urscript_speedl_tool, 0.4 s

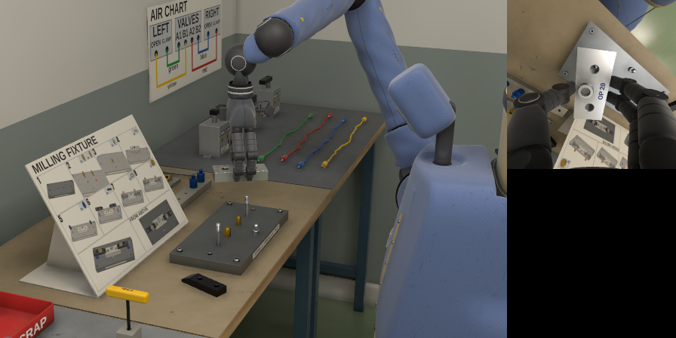R -23 617 1781, 1 100 -2, 22 -2 -97, 50, tips 0 -36 176, 15 37 178, -15 35 178. Base. Camera 766, 1 33 94, 100 -2 0

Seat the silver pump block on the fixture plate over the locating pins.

speedl(in_tool([-0.046, 0.102, 0.027, -0.02, 0.01, -1.19]), a=5)
rq_move(196)
set_thumb([0.000, 0.000, 0.000])
set_index([0.000, 0.000, 0.000])
set_middle([0.000, 0.000, 0.000])
set_base([0.000, 0.000, 0.000])
